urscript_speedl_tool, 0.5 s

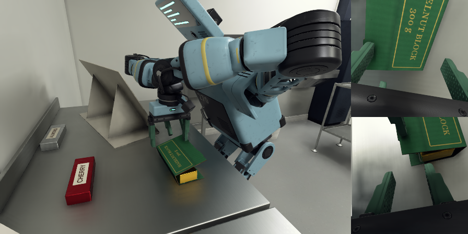R 10 310 632, 26 74 -62, -93 1 -38, 43. L -15 298 544, -1 100 1, -92 0 -39, 95. Base. Camera 371, 0 38 93, 100 -1 0

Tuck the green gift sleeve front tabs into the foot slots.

speedl(in_tool([-0.019, -0.001, -0.118, 0.00, 0.00, 0.00]), a=5) # right
rq_move(70) # right
speedl(in_tool([0.000, -0.009, 0.055, 0.00, 0.00, 0.00]), a=5) # left
rq_move(34) # left
set_base([0.000, 0.000, 0.000])
